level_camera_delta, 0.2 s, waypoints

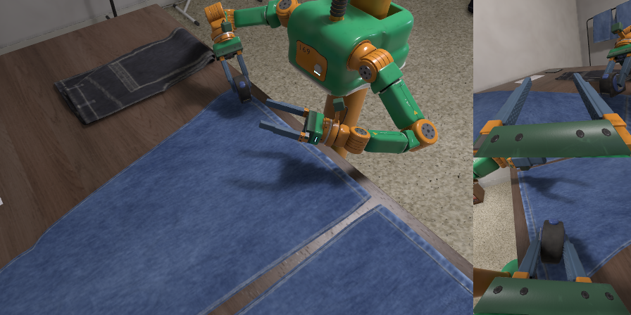R 3 686 862, 33 60 -73, -94 17 -28, 34. L 66 622 674, -95 -19 23, 22 10 97, 80. Camera 1520, -1 76 65, 100 2 0

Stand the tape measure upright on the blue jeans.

R501513522500494514490 L500500500500500500500
